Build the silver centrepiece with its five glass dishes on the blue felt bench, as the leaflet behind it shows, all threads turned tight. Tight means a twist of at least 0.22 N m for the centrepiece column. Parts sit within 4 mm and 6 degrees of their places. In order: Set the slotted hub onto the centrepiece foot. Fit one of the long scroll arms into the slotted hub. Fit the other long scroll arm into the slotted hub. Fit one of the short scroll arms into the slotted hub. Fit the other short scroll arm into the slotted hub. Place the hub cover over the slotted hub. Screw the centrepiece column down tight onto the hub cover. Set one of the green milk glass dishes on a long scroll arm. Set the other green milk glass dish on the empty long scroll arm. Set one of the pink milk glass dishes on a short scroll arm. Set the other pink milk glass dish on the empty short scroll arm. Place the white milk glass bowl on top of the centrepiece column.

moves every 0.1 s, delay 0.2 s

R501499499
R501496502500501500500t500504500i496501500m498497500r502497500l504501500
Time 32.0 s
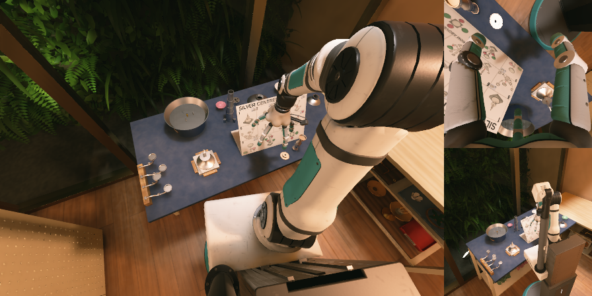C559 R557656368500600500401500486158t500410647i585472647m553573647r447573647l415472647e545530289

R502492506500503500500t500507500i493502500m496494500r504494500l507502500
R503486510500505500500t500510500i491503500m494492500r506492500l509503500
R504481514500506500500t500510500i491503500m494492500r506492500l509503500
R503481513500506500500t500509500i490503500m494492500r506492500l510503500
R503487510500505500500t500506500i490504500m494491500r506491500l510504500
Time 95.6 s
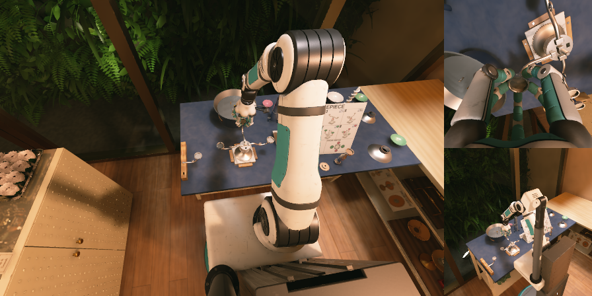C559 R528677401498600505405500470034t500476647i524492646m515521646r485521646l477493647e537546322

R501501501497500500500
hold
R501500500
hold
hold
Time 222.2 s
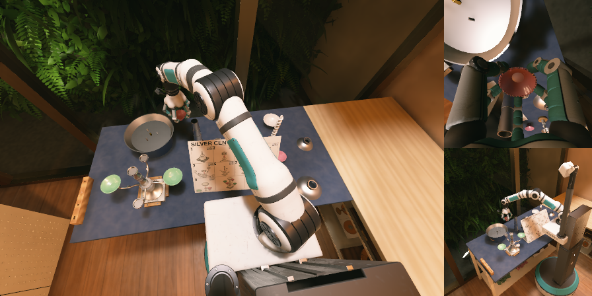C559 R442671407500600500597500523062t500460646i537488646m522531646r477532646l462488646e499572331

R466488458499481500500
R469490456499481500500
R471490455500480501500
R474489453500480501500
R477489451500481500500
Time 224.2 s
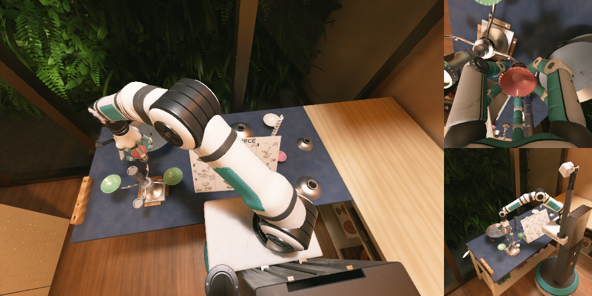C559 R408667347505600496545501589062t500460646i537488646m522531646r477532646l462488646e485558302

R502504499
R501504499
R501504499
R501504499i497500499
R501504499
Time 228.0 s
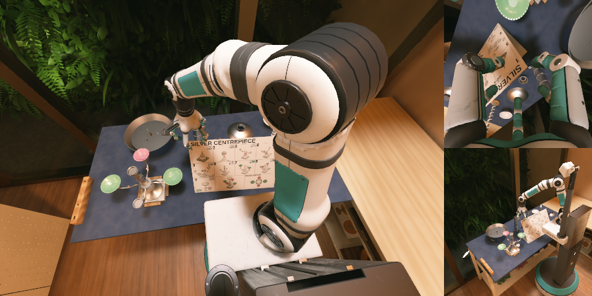C559 R472647355499600500512500599084t500450646i548485646m529541646r471540646l452484646e526531288

R557499506500491499500
R556499506500492499500
R556499507501492499500
R557499507501492499500
R557499507500492499500
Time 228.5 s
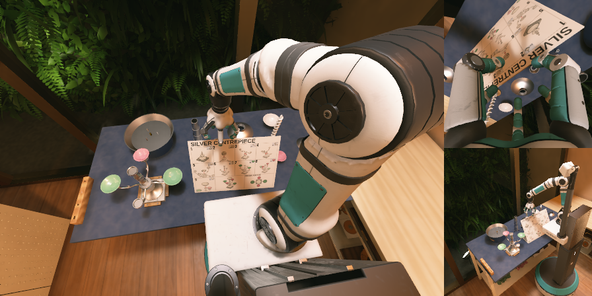C559 R501647359499600500496500600084t500450646i548485646m529541646r471540646l452484646e536529282

R557499507500491499500
R557500507500491499500
R557499507500492499500
R557498508500492499500
R557498508500492499500
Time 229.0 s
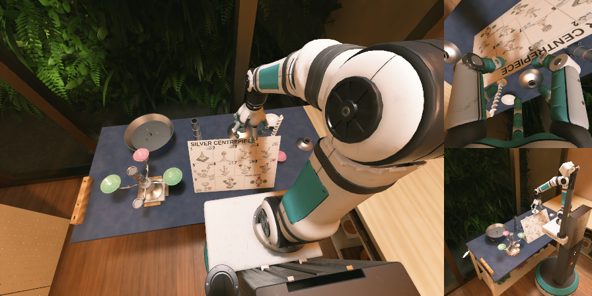C559 R531647362499600500480500598084t500450646i548485646m529541646r471540646l452484646e541528278

R557498507500492499500
R557499507500492499500
R557500507500493499500
R556504507500493499500
R555509507501493499500
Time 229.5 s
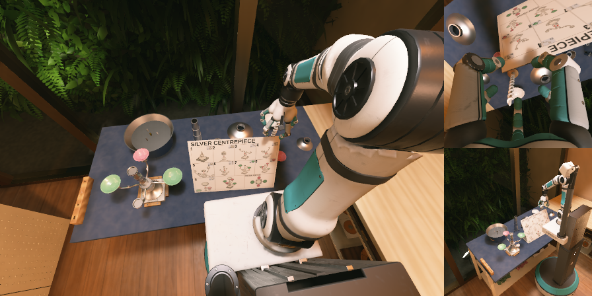C559 R561646366499600500466500594084t500450646i548485646m529541646r471540646l452484646e544528282

R549520507500493499500
R539533505500494499500
R527544504500496499500
R515551502
R506555501
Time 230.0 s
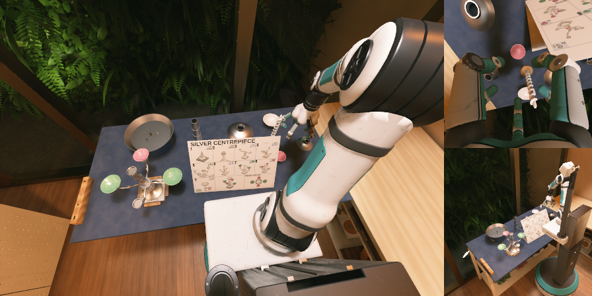C559 R585657369499600500455500589084t500450646i548485646m529541646r471540646l452484646e552532294

R499556501
R495556500501500499500
R492555499
R492553498
R493550498
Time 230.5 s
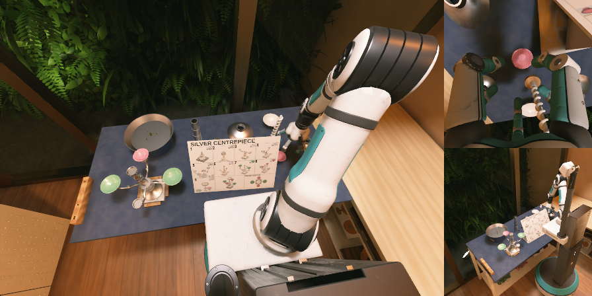C559 R586687370500600500454500589084t500450646i548485646m529541646r471540646l452484646e561541312

R495541499
R497527499
R499514499
R499505499
hold
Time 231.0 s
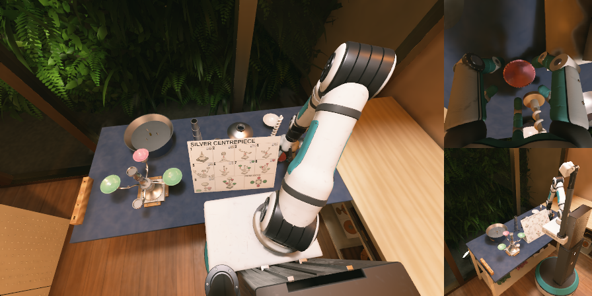C559 R584708369500600500454500589084t500450646i548485646m529541646r471540646l452484646e566554326

R500499499
hold
R500502499
R498507500
R498509500
R499508500
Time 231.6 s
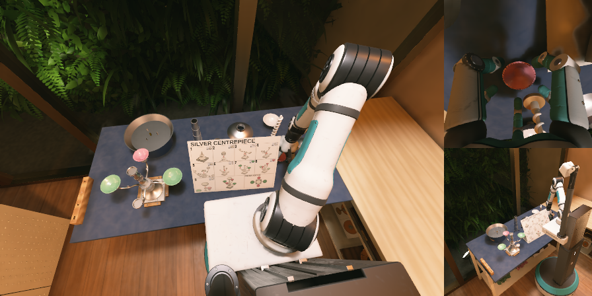C559 R584710369500600500454500589084t500450646i548485646m529541646r471540646l452484646e567555328

R500507499
R500508499
R500506499
hold
hold
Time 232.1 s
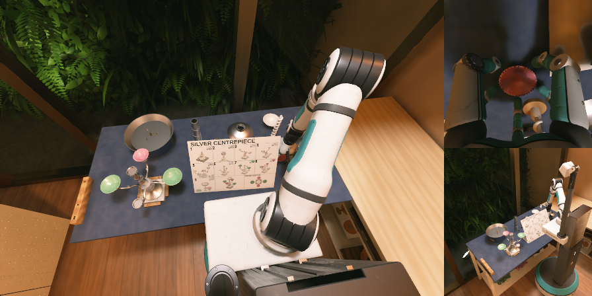C559 R583715370500600500454500589084t500450646i548485646m529541646r471540646l452484646e567559331

Rt500501500i499500500m499499500r501499500l501501500
Rt500505500i496501500m497496500r503496500l505502500
Rt500508500i492502500m495493500r505493500l508503500
Rt500510500i490503500m494491500r506492500l510503500
Rt500502500i497501500m498497500r502498500l503501500
Rt500503499i496501499m497496499r503496499l505501499
Rt500503499i496501499m497496499r503496499l504501499
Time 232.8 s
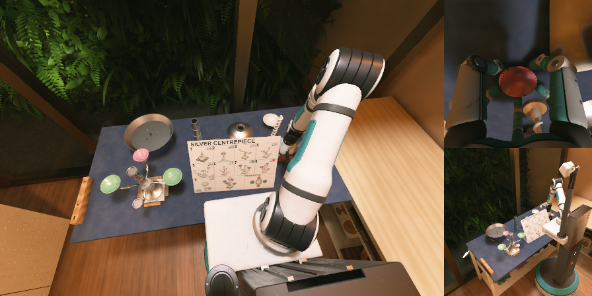C559 R583715370500600500454500589069t500458646i541487646m525535646r475534646l459487646e568559331

hold
Rt500503500
R500497500i497501500
R500493500
R500488499
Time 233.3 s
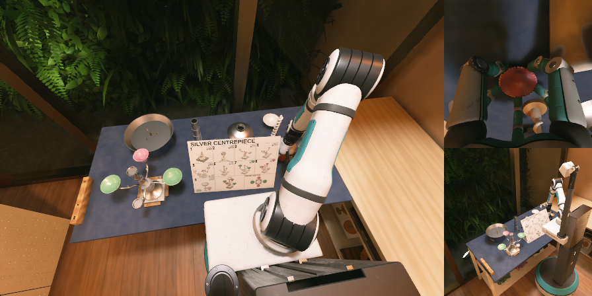C559 R583715370500600500454500589063t500460646i538487646m523532646r477532646l462487646e568559331

R500483499
R500478499
R500475499499500500500
R500483499
hold
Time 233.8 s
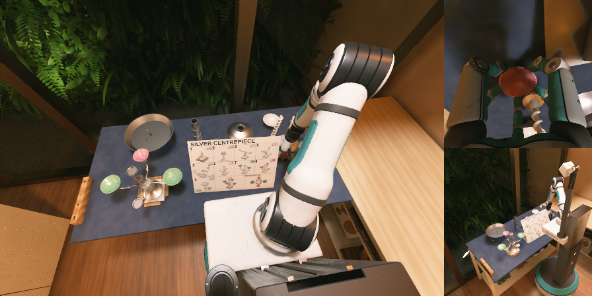C559 R583707370500600500454500589063t500460646i538488646m523532646r477532646l462487646e566554327

R500499499
hold
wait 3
R500500499
hold
hold
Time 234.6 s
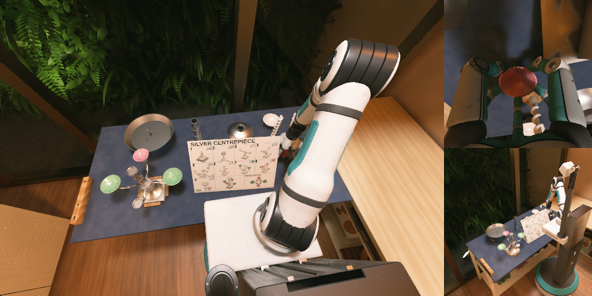C559 R583704370500600499454501589063t500460646i538488646m523532646r477532646l462487646e565552325

hold
R501489500
R503477500
R505462499
R506452499
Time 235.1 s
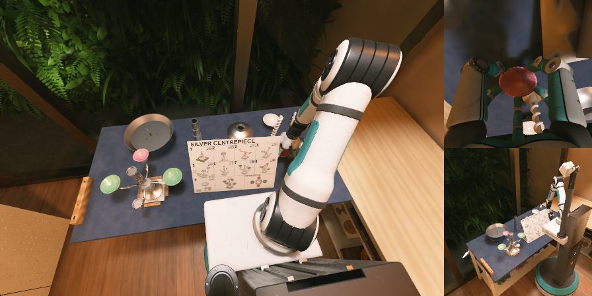C559 R583702370500600499454501589063t500460646i538488646m523532646r477532646l462487646e565551324

R506446499
R505445500
R502444499
R499444498
R493445496
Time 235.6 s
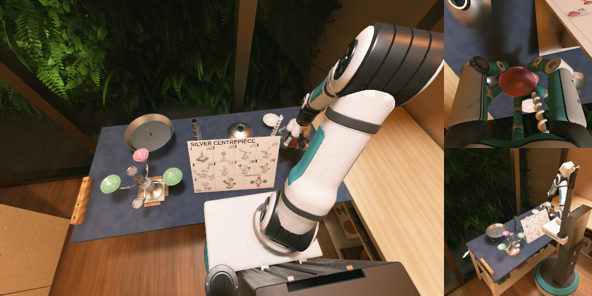C559 R586675370500600500454500589063t500460646i538488646m523532646r477532646l462487646e559539308

R487447494
R478452490500501501500
R469458487
R461467483500502500500
R455477481500502500500
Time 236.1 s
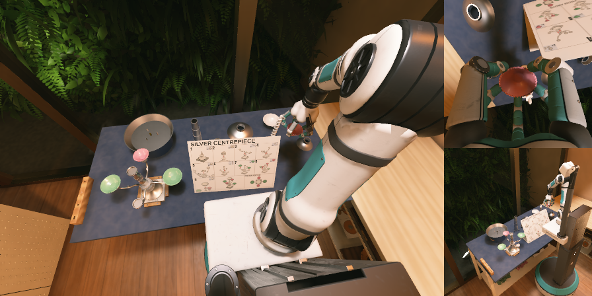C559 R579648367500600500455500589063t500460646i538488646m523532646r477532646l462487646e550530289

R452488479500502501500
R451496479500503501500
R450502479499503501500
R449504479499502501500
R450506478500502501500
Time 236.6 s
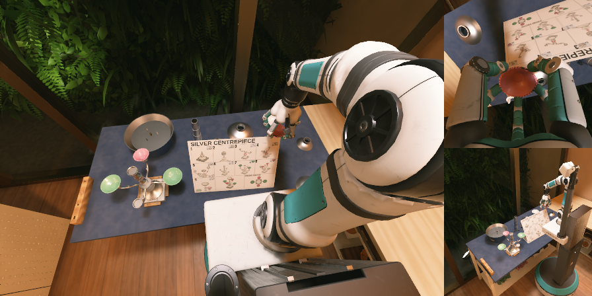C559 R554639357501600501459500591063t500460646i538488646m523532646r477532646l462487646e542528270

R450507478500503501500
R450507477500503501500
R450507478500503501500
R450506478
R450506478499502501500
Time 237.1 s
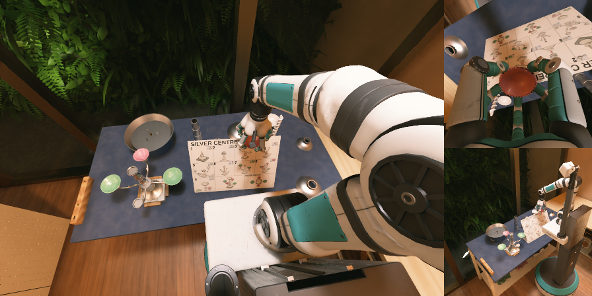C559 R527643345501600501463500593063t500460646i538488646m523532646r477532646l462487646e544528259

R450506478499503501500
R450506478500503502500
R450506477500503502500
R450506477
R450506478499502501500
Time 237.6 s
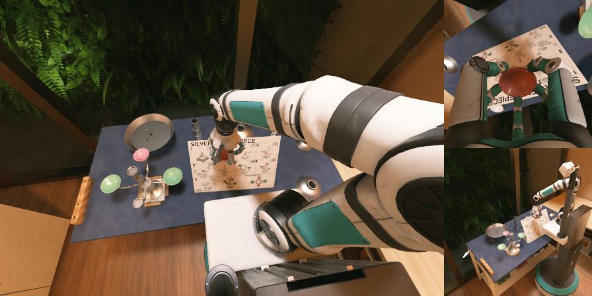C559 R501646333501600501468499595063t500460646i538488646m523532646r477532646l462487646e547528260

R450505478500503501500
R450505478500503501500
R450505478499503501500
R450506478499503502500
R449506478
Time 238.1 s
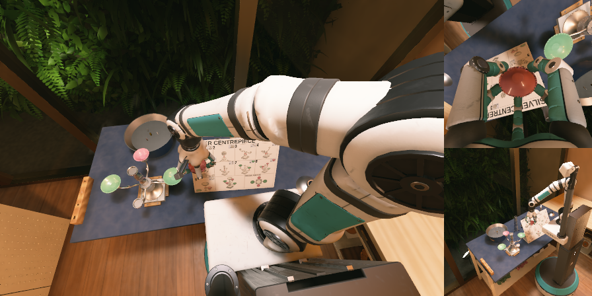C559 R474649321501600501473500596063t500460646i538488646m523532646r477532646l462487646e541527269

R449506477500502501500
R450506477500503501500
R450506478499503501500
R450506478499503501500i496501499m499498499r501498500
R449507478500503501500
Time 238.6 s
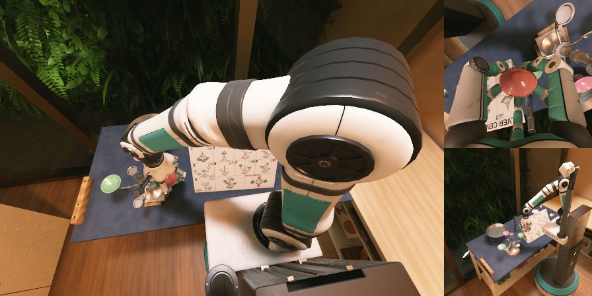C559 R447652309501600501477500597063t500460646i538488646m523532646r477532646l462487646e526529276

R450509478500502501500
R454512479500502501500
R460515482500502501500
R471513487
R483510492499501502500
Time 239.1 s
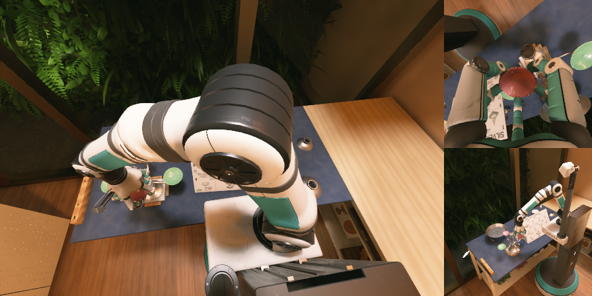C559 R422656298501600501482500598063t500460646i538488646m523532646r477532646l462488646e506536278

R493505496
R499501499500500501500
hold
hold
hold
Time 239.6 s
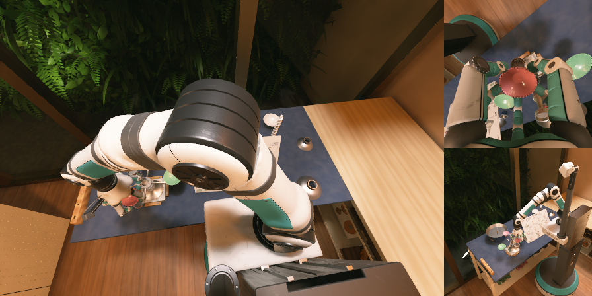C559 R415660295500600500483500599063t500460646i537488646m523532646r477532646l462488646e498540278

hold
hold
R502499501
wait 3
R499506497500500499500
R498512495501500498500
R499515496
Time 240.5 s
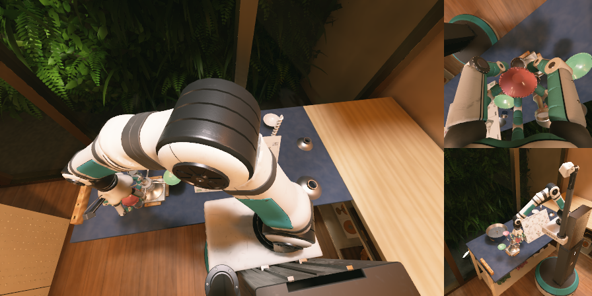C559 R415660295500600500483500599063t500460646i537488646m523532646r477532646l462488646e498540278

R501514498
R502511500
R502508500
R501506500
R501505500
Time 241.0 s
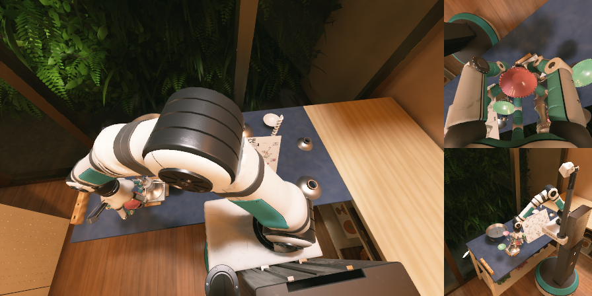C559 R415667293502600501483499599063t500460646i537488646m523532646r477532646l462488646e494543278

R501504500
R501504500
R501504500
R501504500
hold
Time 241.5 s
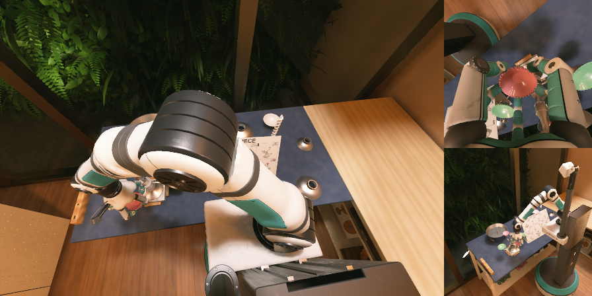C559 R415671294502600501483499599063t500460646i537488646m523532646r477532646l462488646e492544278

hold
Ri499500499m499499500r502497499l502502500
hold
Ri499500500r501498499l501501500
Ri499500500r500499500l500499500
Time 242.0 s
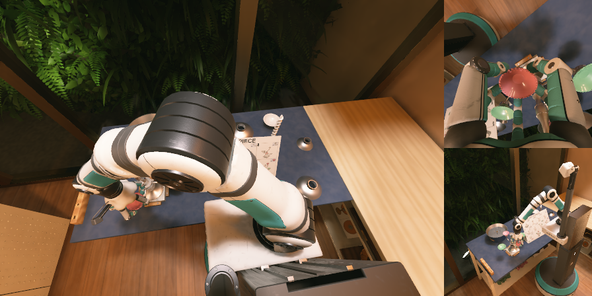C559 R415672294502600501483499599061t500461646i536488646m523531646r477531646l463488646e492544279

Rt500499500i500500501m500501500r499501500
Ri501500500m501501500l499499500
Rt500498500r499502500l498499500
Ri501500500m501502500
Rt500497500i503499500m502503500r498503500l497499500
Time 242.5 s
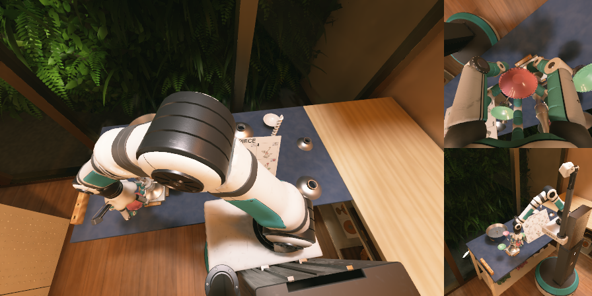C559 R415672294502600501483499599062t500460646i537488646m523532646r477531646l463488646e492544279

Rt500493500i507498500m504506500r496506500l493498500
Rt500491500i509497500m506507500r495508500l492497500
Rl493498500
hold
Ri502499501m501502501
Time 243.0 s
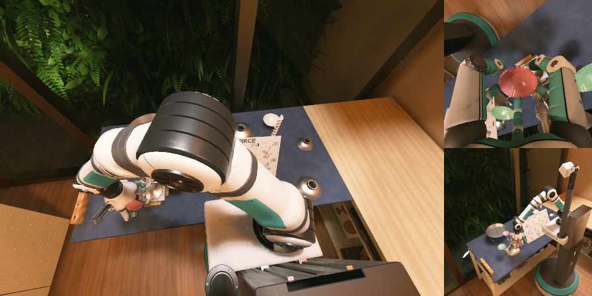C559 R415672294502600501483499599076t500453646i543486646m527537646r473537646l456486646e492544279

R501498500
R501490500
R502479501t500498500i502500500m501502500r498502500l498499500
R505465506t500494501i505499500m503504500r496505501l494498501
R509456513t500491501i509497500m505507500r494507501l491497501
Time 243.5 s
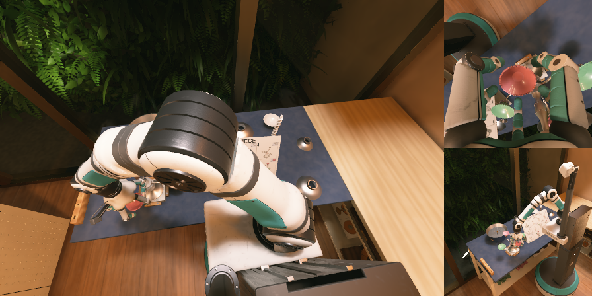C559 R415669294502600501483499599084t500450646i548484647m530541647r471540646l453485646e492544278

R514455523499501501500t500489500i511496500m506509500r494509500l489497500
R518461531t500489500i511496500m507510500r493509500l489497500
R523473539t500489500i511496500m507510500r493510500l489496500
R526485544500501500500t500492500i508497500l492497500
R529494547
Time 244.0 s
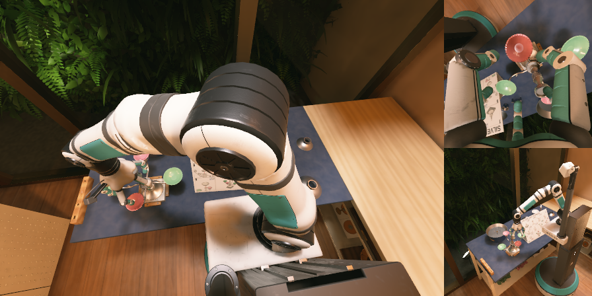C559 R421649305500600500484500599111t500436647i560480647m537551647r463551647l440481647e505536279

R531497547500501500500
R532499545m501501500
R532500545
R533500544500501500500
R534499544
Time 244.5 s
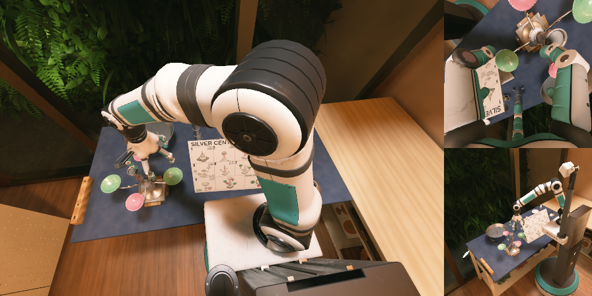C559 R436646329500600499485501599124t500430647i566478647m541557647r459556647l434478647e513534285

R536499543501501500500
R536500542
R537500541
R538500540501501499500
R539499539
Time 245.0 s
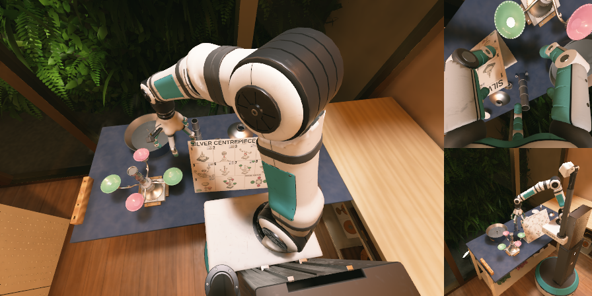C559 R454647353499600499486501599124t500430647i566478647m541557647r459557647l434478647e518534291

R540500538
R541501538500501500500
R541503537
R541507535501501500500
R541511533
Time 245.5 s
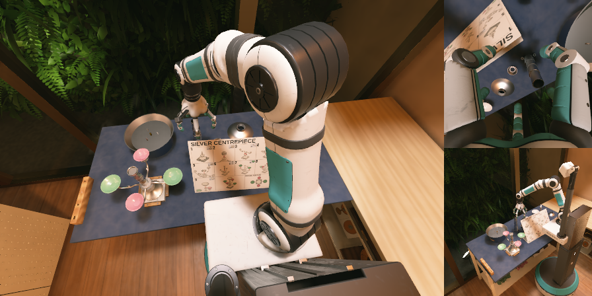C559 R475647374499600499488501599124t500430647i566478647m541557647r459557647l434478647e523535299

R541516532501501499500
R541521531
R541523529
R541523527501501500500
R542523527
